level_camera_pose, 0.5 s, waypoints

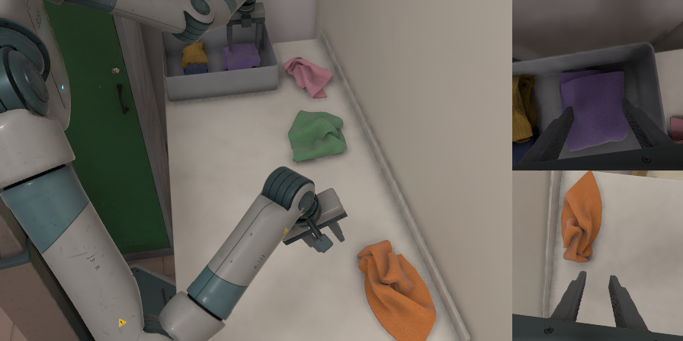R 140 858 597, 36 90 25, -88 42 -22, 40. L -56 964 1497, -5 98 20, 99 2 17, 83. Base. Camera 1029, -1 73 68, 100 1 0
R535715399536590525412542478040 L486741624495598520599502517083 B500500500

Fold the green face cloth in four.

L485721620494598520599502517080
